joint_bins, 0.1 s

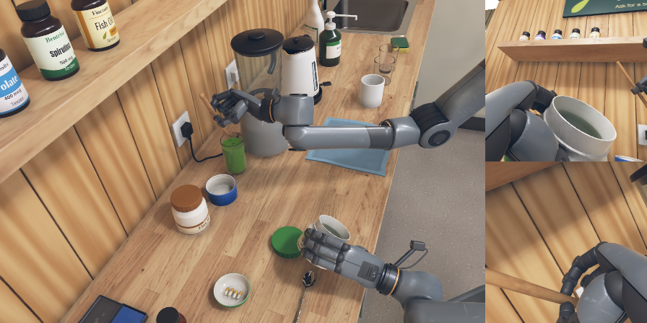R joints 31 15 16 70 -50 -38 125, 753 -506 1174, 94 -10 -33, -3 -98 20, 0, tips 17 34 107, 25 54 109, 6 45 63, -14 42 56. L joints 42 14 -57 49 -143 -36 -129, 627 -158 1004, 34 -90 -26, -69 -6 -72, 86, tips 17 11 122, 28 -92 126, 6 -93 126, -17 -91 121. Torso joints 783. Camera 905 314 1721, -19 -74 -65, -93 34 -11

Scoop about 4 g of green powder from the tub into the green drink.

128 127 129 127 123 128 137 0 128 128 128 128 128 128 128 128 128 128 128 128 128 128 128 128 128 128 128 190 128 128 128 128 128 128 128 128 128 128 128 128 128
